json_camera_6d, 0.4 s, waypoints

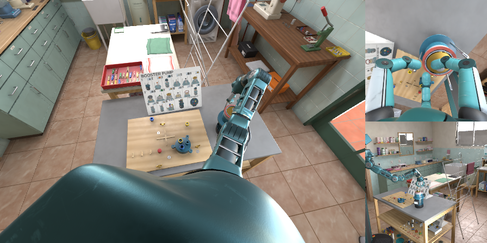R 291 -120 782, -2 48 88, 8 88 -48, 24, tips 0 -20 136, 17 10 137, -17 10 136. Base. Head 34 57. Camera 866, 0 -54 -84
{"arm": {"position": [0.291, -0.120, 0.782], "rotation": [0.997, -0.062, 0.053, 0.080, 0.876, -0.475], "gripper": 0.024, "thumb": [0.000, -0.020, 0.136], "index": [0.017, 0.010, 0.137], "middle": [-0.017, 0.010, 0.136]}, "base": [0.000, 0.000, 0.000], "head": [0.600, 0.999]}

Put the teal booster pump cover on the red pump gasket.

{"arm": {"position": [0.291, -0.136, 0.757], "rotation": [0.997, -0.062, 0.053, 0.080, 0.876, -0.475], "gripper": 0.024, "thumb": [0.000, -0.020, 0.136], "index": [0.018, 0.010, 0.137], "middle": [-0.017, 0.010, 0.136]}, "base": [0.000, 0.000, 0.000], "head": [0.599, 0.999]}
